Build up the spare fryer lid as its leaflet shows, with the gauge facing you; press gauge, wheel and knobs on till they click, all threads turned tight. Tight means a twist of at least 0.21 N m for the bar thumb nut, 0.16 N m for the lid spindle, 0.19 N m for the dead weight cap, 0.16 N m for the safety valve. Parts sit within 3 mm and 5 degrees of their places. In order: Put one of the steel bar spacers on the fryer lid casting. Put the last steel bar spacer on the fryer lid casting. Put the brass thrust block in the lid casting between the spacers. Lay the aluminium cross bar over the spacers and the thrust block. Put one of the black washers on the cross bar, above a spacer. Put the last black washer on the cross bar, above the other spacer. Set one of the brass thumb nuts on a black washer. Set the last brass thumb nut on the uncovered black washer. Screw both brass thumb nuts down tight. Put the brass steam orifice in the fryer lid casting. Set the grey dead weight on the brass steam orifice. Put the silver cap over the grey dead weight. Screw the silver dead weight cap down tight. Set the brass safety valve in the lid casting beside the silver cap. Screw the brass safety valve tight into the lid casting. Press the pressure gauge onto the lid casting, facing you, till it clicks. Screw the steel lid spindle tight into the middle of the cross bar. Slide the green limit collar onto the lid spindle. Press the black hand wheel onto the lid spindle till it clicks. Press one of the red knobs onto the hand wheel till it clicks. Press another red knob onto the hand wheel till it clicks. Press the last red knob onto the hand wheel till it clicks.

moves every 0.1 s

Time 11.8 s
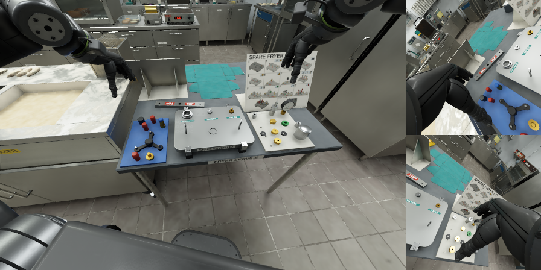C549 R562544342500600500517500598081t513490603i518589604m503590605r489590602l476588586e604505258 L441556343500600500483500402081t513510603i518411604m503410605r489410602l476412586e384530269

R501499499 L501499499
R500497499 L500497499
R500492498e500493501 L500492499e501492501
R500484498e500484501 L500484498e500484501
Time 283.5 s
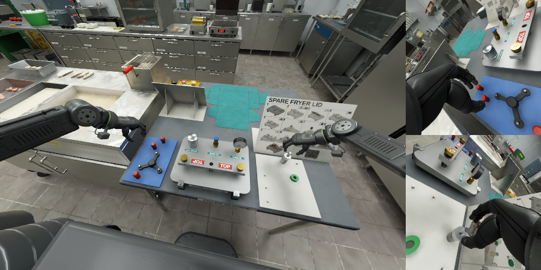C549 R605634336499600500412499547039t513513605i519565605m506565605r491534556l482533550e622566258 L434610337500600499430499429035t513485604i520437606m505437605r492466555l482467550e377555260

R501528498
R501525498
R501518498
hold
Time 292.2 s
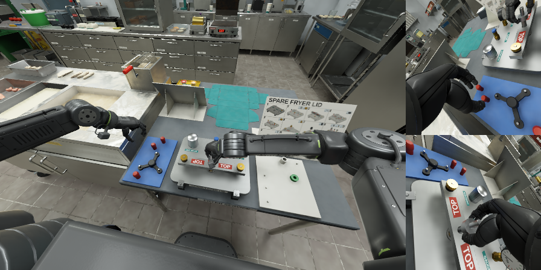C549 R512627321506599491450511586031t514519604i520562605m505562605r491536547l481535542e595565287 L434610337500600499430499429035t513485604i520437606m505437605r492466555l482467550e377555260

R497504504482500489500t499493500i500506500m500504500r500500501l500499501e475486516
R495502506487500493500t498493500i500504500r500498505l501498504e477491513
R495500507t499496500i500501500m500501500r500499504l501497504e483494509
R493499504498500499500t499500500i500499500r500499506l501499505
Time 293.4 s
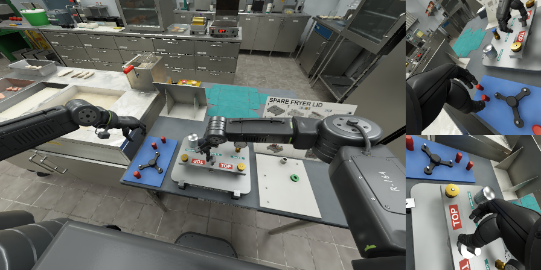C549 R506628327514596476452528583037t521516604i520565605m505565605r491534555l482533550e582562295 L434610338500600499430499429035t513485604i520437606m505437605r492466555l482467550e378555261

R510500511t490509498
R513501507t488504499
R514501503t491498500
R513500498t494494501
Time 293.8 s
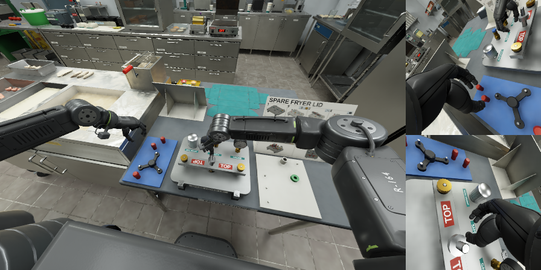C549 R509628329514596476452528583029t509524603i520565605m505565605r491534555l482533550e583562293 L434610337500600499430499429035t513485604i520437606m505437605r492466555l482467550e377555260

R511499495t497492501
R509499492t500492501
R508500490t502492501
R505500489t504492501
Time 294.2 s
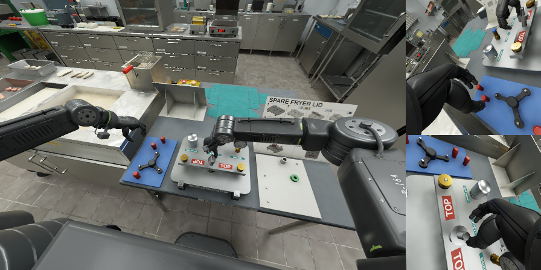C549 R512628327514596476451527583036t506517604i520565605m505565605r491534555l482533550e586562292 L434610337500600499430499429035t513485604i520437606m505437605r492466555l482467550e377555260

R502500487t505493501
R497500488t506495501
R494500489t507497501
R491500492t507500500
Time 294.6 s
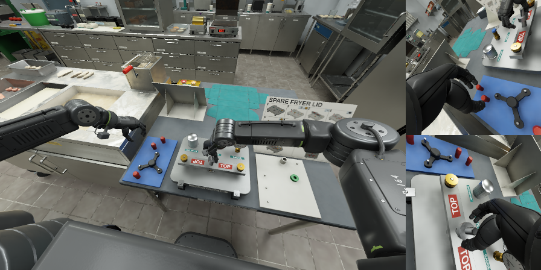C549 R511628324514596476451527583045t510508605i520565605m505565605r491534555l482533550e587562292 L434610337500600499430499429035t513485604i520437606m505437605r492466555l482467550e377555260

R489500494t506502500
R488500498t505505500e489498505
R489499502t503507500
R491499506t501508500
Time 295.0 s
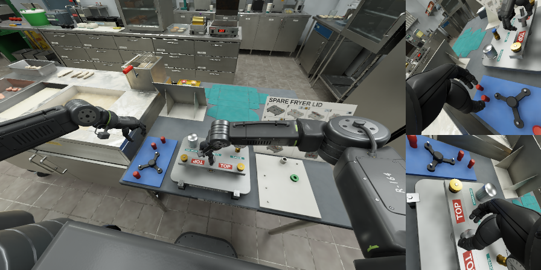C549 R507628323514596476451528583045t517507605i520565605m506565605r491534555l482533550e584562293 L434610337500600499430499429035t513485604i520437606m505437605r492466555l482467550e378555260

R494499509t499509500
R497500511t497509500
R501500512t495510499
R505500512t492510499
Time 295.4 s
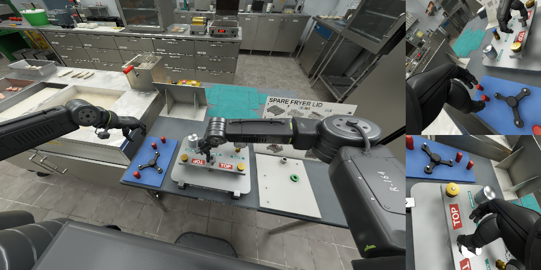C549 R505628326514596476452528583041t521511605i520565605m505565605r491534555l482533550e582562295 L434610337500600499430499429035t513485604i520437606m505437605r492466555l482467550e378555261

R509500511t490508499
R513501509t488505499
R515501505t486501500
R516501500t487496500
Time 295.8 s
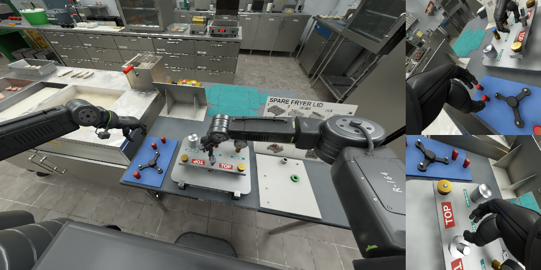C549 R508628329514596476452528583028t515525603i520565605m505565605r491534555l482533550e583562293 L434610337500600499430499429035t513485604i520437606m505437605r492466555l482467550e378555260

R514501495t490492501
R511500492t494490501
R507500490t498491501
R504500489t503494501
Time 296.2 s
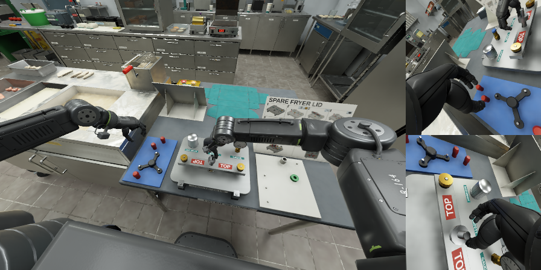C549 R511629328514596477451527583037t505516604i520565605m505565605r491534555l482533550e586562292 L434610337500600499430499429035t513485604i520437606m505437605r492466555l482467550e377555260

R502500488t505495501
R498500488t507497500
R495500489t507499500
R491500491t507501500
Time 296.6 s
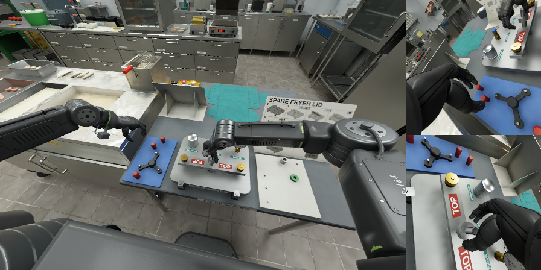C549 R511629324514596476451527583043t509509604i520565605m505565605r491534555l482533550e587562292 L434610337500600499430499429035t513485604i520437606m505437605r492466555l482467550e377555260

R489499494t507503500
R488499499t506505500
R489499503t504506500
R491500506t502508500
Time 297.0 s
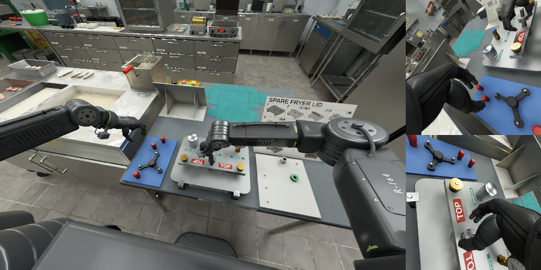C549 R507629323514596476451528583046t516507604i520565605m505565605r491534555l482533550e584563293 L434610337500600499430499429035t513485604i520437606m505437605r492466555l482467550e377555260

R493499509t500510500
R497499511t498511500e493497503
R501499513t495511500
R505500513t493510499
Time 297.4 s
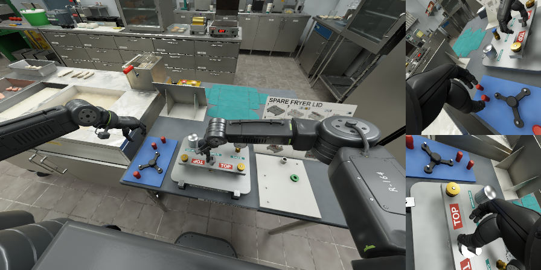C549 R506629327514596476452528583038t522514605i520565605m505565605r491534555l482533550e582563294 L434610338500600499430499429035t513485604i520437606m505437605r492466555l482467550e378555260

R509500511t490508499
R509501507t488504499
Rt486500500
Rt488495500
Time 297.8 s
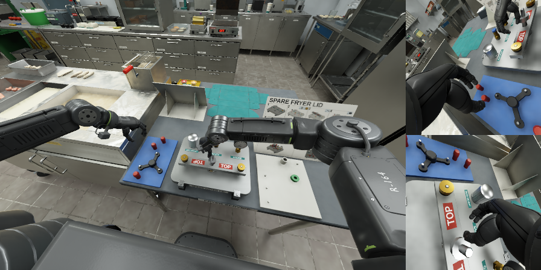C549 R507629329514596476452528583029t515524603i520565605m505565605r491534555l482533550e582563294 L434610337500600499430499429035t513485604i520437606m505437605r492466555l482467550e378555260

Rt491492500
Rt494489501
Rt497487501
Rt499486501
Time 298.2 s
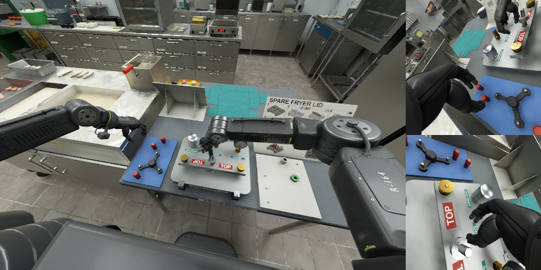C549 R507629329514596476451527583030t507523603i520565605m505565605r491534555l482533550e582563293 L434610337500600499430499429035t513485604i520437606m505437605r492466555l482467550e378555259

Rt501484501
Rt502483501
Rt504482501
R503499497t505481501
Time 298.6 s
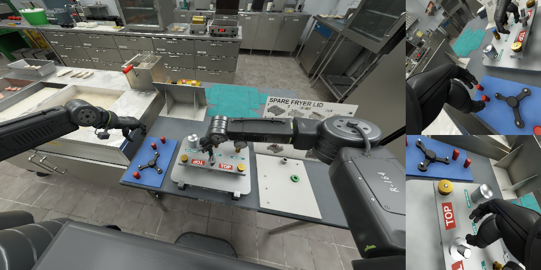C549 R507629329514596476451527583032t508521603i520565605m505565605r491534555l482533550e582563293 L434610337500600499430499429035t513485604i520437606m505437605r492466555l482467550e378555259

R506499497t505479501
R510499497t506478501
R512499495t506477501
R513499492t506476500
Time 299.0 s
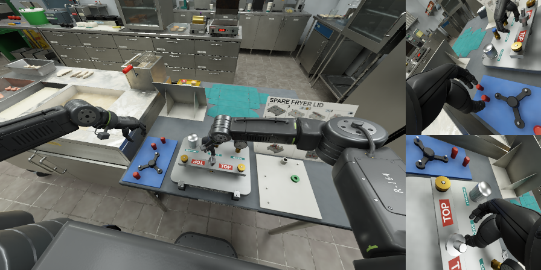C549 R510629329514596476451527583034t509519604i520565605m505565605r491534555l482533550e584562292 L434610337500600499430499429035t513485604i520437606m505437605r492466555l482467550e378555258

R511499488t507476500
R507499486t509480499
R503499487t509492499
R501501489t501507501
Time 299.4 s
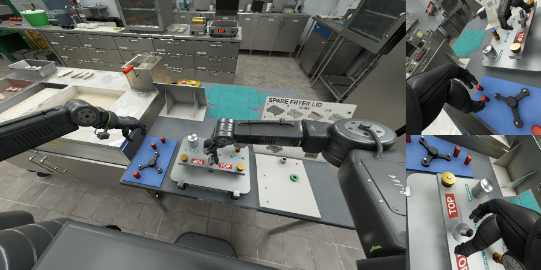C549 R512629326514596477451527583057t517496604i520565605m505565605r491534555l482533550e587563292 L434610337500600499430499429035t513485604i520437606m505437605r492466555l482467550e377555260

R498501490t497516501
R496501491t496516501
R493499492t497511500
R490499494t499508500
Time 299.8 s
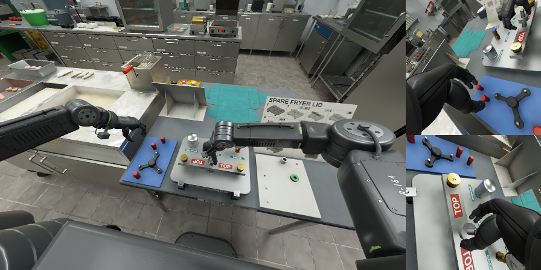C549 R511630323514596476451527583045t512508605i520565605m505565605r491534555l482533550e587563292 L434610337500600499430499429035t513485604i520437606m505437605r492466555l482467550e377555260

R488499498t501508499
R488500502t502509499
R490499506t502511499
R492499510t502513499
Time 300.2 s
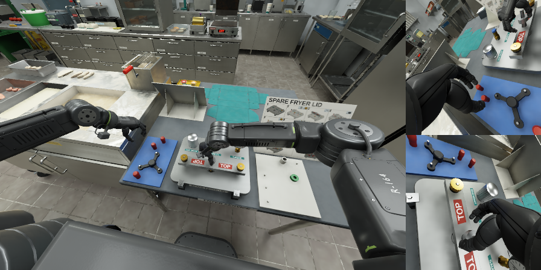C549 R507630323514596476451527583047t514506605i520565605m505565605r491534555l482533550e583564294 L434610337500600499430499429035t513485604i520437606m505437605r492466555l482467550e377555260

R496499512t500515499e493497503
R500499514t496516499e496496502
R506500513t493514499
R509500511t491509499
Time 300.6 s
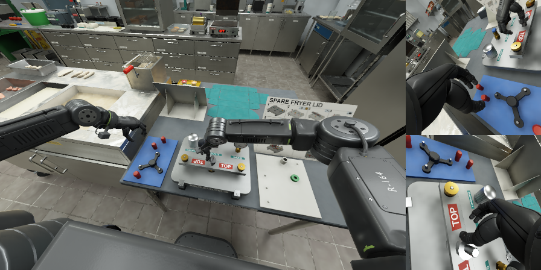C549 R506630328514596476452528583031t519522604i520565605m506565605r491534555l482533550e582563294 L434610337500600499430499429035t513485604i520437606m505437605r492466555l482467550e378555260

R509500507t488504499
Rt490497500
Rt493493500
Rt496491501
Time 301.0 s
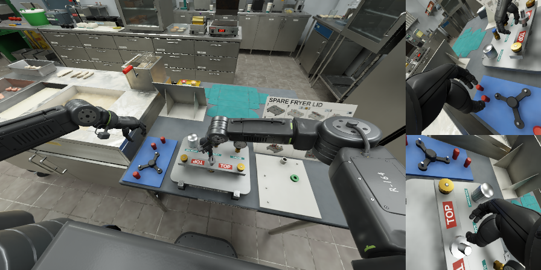C549 R507630329514596476451527583028t509525603i520565605m505565605r491534555l482533550e582563294 L434610337500600499430499429035t513485604i520437606m505437605r492466555l482467550e377555260

Rt498489501
Rt500487502
R504499498t501486502
R507499498t502485502
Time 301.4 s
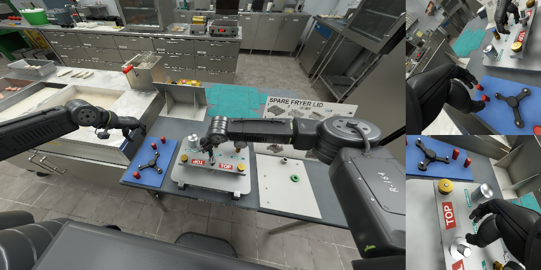C549 R508630329514596476451527583031t509522603i520565605m505565605r491534555l482533550e582563293 L434610337500600499430499429035t513485604i520437606m505437605r492466555l482467550e378555259

R509499498t502484501
R509499497t503482501
R508499495t504481501
R507499494t505481500
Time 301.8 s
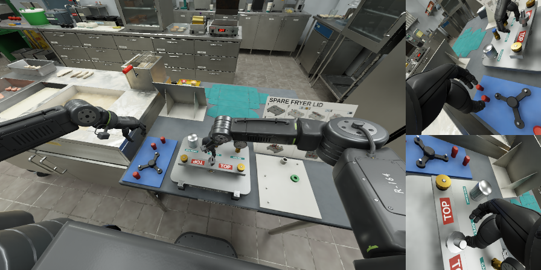C549 R510630329514596476451527583038t507515604i520565605m505565605r491534555l482533550e584563292 L434610337500600499430499429035t513485604i520437606m505437605r492466555l482467550e377555259

R506499493t507483500
R505499492t509488500
R504500492t509494500
R503500493t508500500
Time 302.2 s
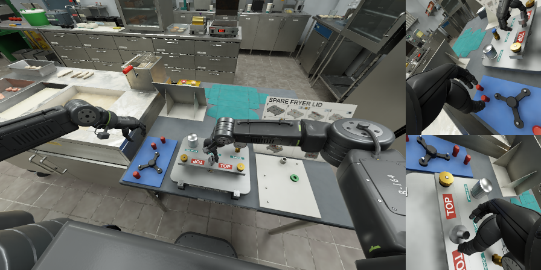C549 R512630327514596477451527583053t514500604i520565605m505565605r491534555l482533550e586563292 L434610337500600499430499429035t513485604i520437606m505437605r492466555l482467550e377555260

R502500493t505505500
R501500492t503507501
R500500492t501509501
R499500492t501510500
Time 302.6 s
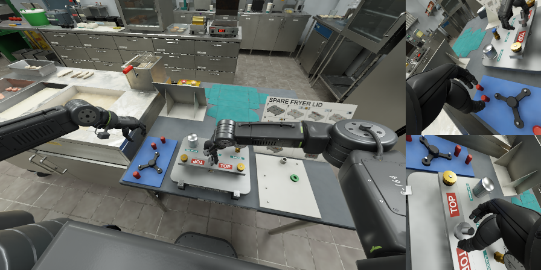C549 R512630325514596476451527583047t515506605i520565605m505565605r491534555l482533550e587563292 L434610337500600499430499429035t513485604i520437606m505437605r492466555l482467550e377555260

R497499493t500510500
R496499494t500509500
R494499494t501509500
R493500495t502509499
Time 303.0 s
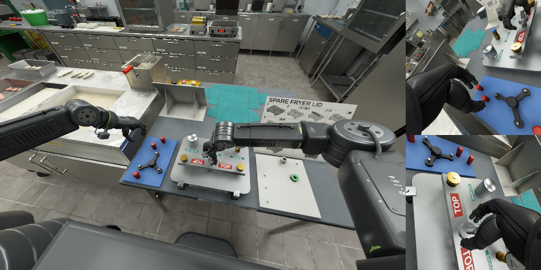C549 R511630323514596476451527583043t512510605i520565605m505565605r491534555l482533550e587563292 L434610337500600499430499429035t513485604i520437606m505437605r492466555l482467550e377555260

R493500497t503509499
R492499499t504510499
R492499501t504511499
R492499502t503512499
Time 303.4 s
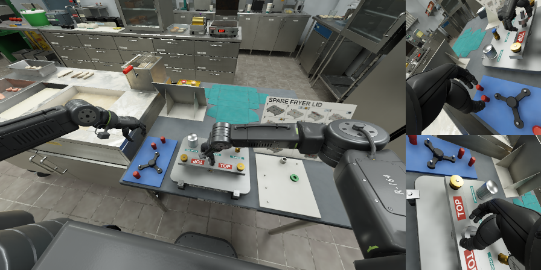C549 R508630323514596476451527583044t515509605i520565605m505565605r491534555l482533550e585564293 L434610337500600499430499429035t513485604i520437606m505437605r492466555l482467550e377555260

R493499503t502513499
R494499505t500514499
R496499507t498514499
R497500507t495512498
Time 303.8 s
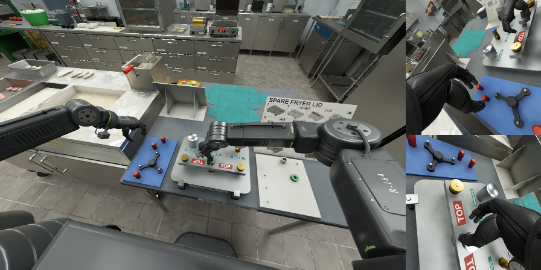C549 R506630324514596476451527583038t519514605i520565605m505565605r491534555l482533550e583564294 L434610338500600499430499429035t513485604i520437606m505437605r492466555l482467550e378555260

R499500508t493510498
R501500508t492506499
R503500508t491502499
R504500507t489499500e498498501
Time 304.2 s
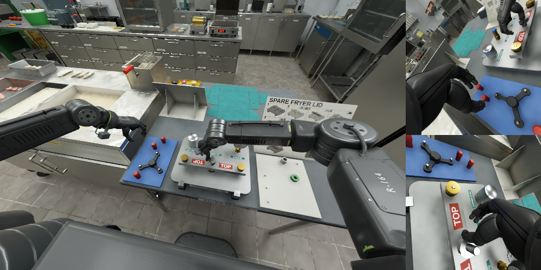C549 R506630327514596476452528583029t518524603i520565605m505565605r491534555l482533550e582564294 L434610337500600499430499429035t513485604i520437606m505437605r492466555l482467550e378555260

R506500506t489496500e501497500
R507500505t490493501e501497500
R508500504t491490501
R509500503t493488501
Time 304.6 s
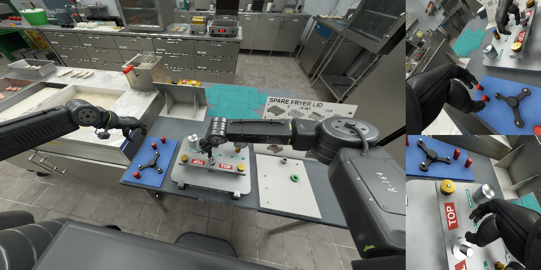C549 R507631329514596476451527583028t510524603i520565605m505565605r491534555l482533550e582563294 L434610337500600499430499429035t513485604i520437606m505437605r492466555l482467550e378555260

R509500501t495486501
R510500500t497485501
R509500498t499484501
R508499496t502484501
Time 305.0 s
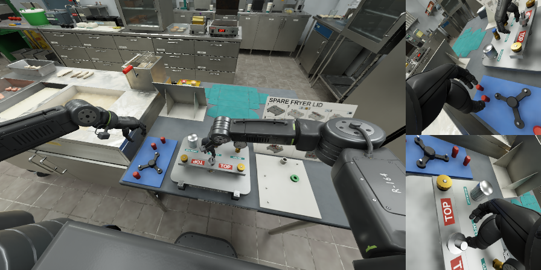C549 R509631329514596476451527583035t505517603i520565605m505565605r491534555l482533550e583563293 L434610337500600499430499429035t513485604i520437606m505437605r492466555l482467550e378555259

R507499495t505486501
R507499494t507490501
R506500494t508495501
R504500493t508499501
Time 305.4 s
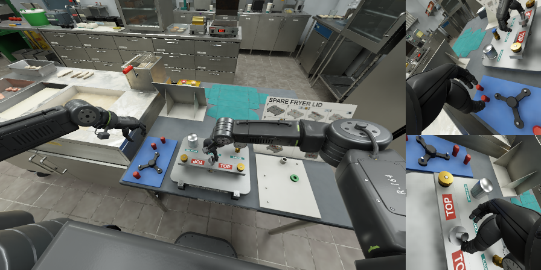C549 R512631328514596477451527583049t509504604i520565605m505565605r491534555l482533550e586563292 L434610337500600499430499429035t513485604i520437606m505437605r492466555l482467550e377555260

R504500493t507502500
R502500492t506505500
R501500492t505507500
R500499492t504507500
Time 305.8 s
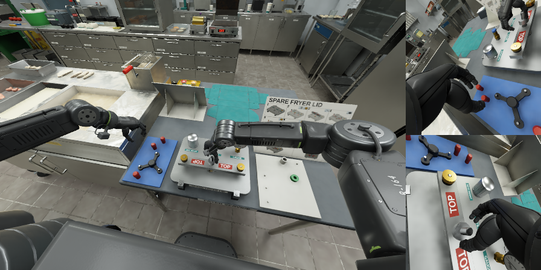C549 R512631326514596476451527583046t513507604i520565605m505565605r491534555l482533550e587563292 L434610337500600499430499429035t513485604i520437606m505437605r492466555l482467550e377555260

R498499492t504508500
R497499493t503507500
R495500494t503507500
R494500495t504508500
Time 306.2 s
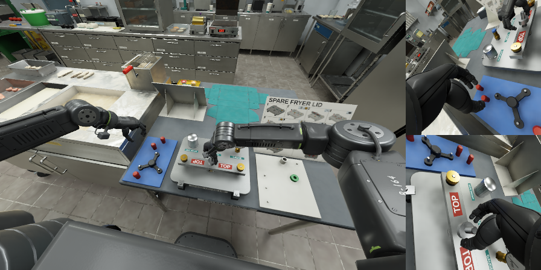C549 R511631324514596476451527583043t512510605i520565605m505565605r491534555l482533550e587563292 L434610337500600499430499429035t513485604i520437606m505437605r492466555l482467550e377555260

R493500495
R492499497t504509500
R492499498t504510499
R492499501t503511499
